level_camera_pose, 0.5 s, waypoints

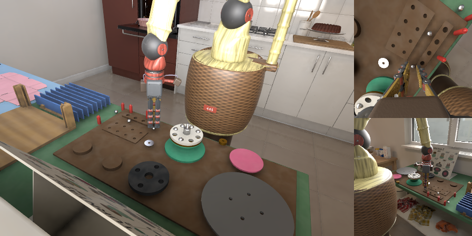R -58 430 658, 0 100 -1, -10 1 99, 21. Camera 483, 4 53 85, 100 -7 0
R486608415500600499490501599021

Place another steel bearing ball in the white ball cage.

R486611415
